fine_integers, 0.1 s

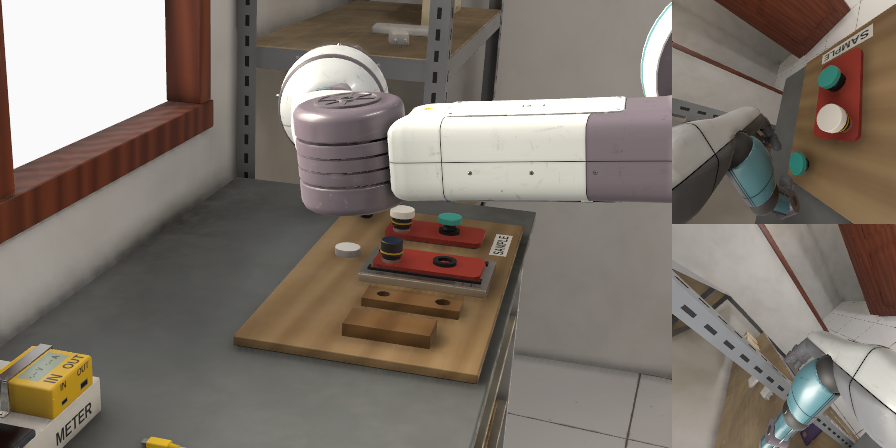R 467 -582 415, 65 -65 -39, -73 -67 -10, 119, tips 21 -14 152, 30 130 154, 6 130 155. L 585 -442 65, 31 -36 -88, 78 63 1, 28, tips 24 -25 133, 24 -92 135, 9 -55 92. Camera 486 1124 535, 9 -94 -32, -99 -11 4
46710,-58175,41488,21239,-10117,14655,11900,2138,-1358,15192,2994,12957,15361,578,13025,15452,58477,-44194,6484,11539,24143,-2800,2790,2426,-2499,13326,2449,-9195,13496,889,-5463,9240

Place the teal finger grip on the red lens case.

46668,-58202,41482,21244,-10112,14662,11900,2124,-1353,15192,2996,12954,15362,572,13023,15453,58406,-44258,6384,11479,24072,-2928,2789,2448,-2481,13327,2502,-9250,13485,890,-5478,9218
